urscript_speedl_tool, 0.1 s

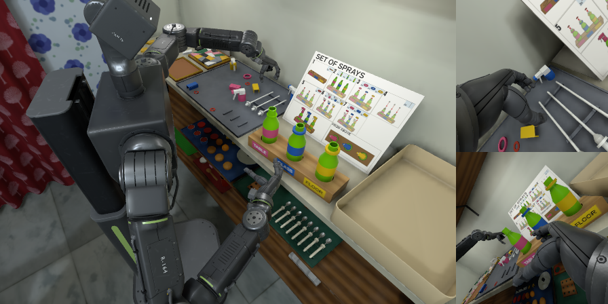R 80 632 561, -34 0 94, 94 0 34, 81, tips 13 -10 103, 18 89 104, 3 90 105, -11 90 102, -24 88 86. L 158 622 1070, 1 100 -1, -92 1 -38, 56, tips 12 -5 104, 20 -74 106, 5 -73 106, -8 -34 56, -18 -33 50. Base. Camera 1569, -3 71 70, 100 4 0

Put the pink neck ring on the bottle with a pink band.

speedl(in_tool([0.000, 0.000, 0.000, 0.00, 0.00, 0.00]), a=5) # right
rq_move(0) # right
set_thumb([0.000, 0.000, 0.000]) # right
set_index([0.000, 0.000, 0.000]) # right
set_middle([0.000, 0.000, 0.000]) # right
set_ring([0.000, 0.000, 0.000]) # right
set_little([0.000, 0.000, 0.000]) # right
speedl(in_tool([-0.236, -0.030, 0.051, -0.05, 0.04, -0.49]), a=5) # left
rq_move(76) # left
set_thumb([0.000, 0.000, 0.000]) # left
set_index([0.000, 0.000, 0.000]) # left
set_middle([0.000, 0.000, 0.000]) # left
set_ring([0.000, 0.000, 0.000]) # left
set_little([0.000, 0.000, 0.000]) # left
set_base([0.000, 0.000, 0.00])
